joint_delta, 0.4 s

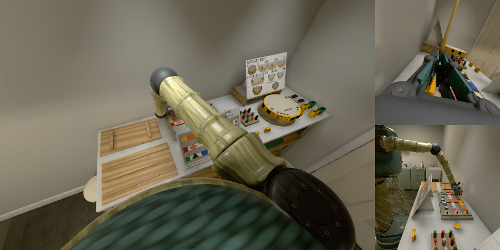R joints 93 -6 -5 65 -80 -94 -29, 828 -411 127, -9 -99 7, -100 9 1, 7. Torso joints 824. Base. Head -27 50. Camera 118 -35 819, 58 -29 -76, -45 -89 0

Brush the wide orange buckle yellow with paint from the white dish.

R507495497523503507518493 B500500500
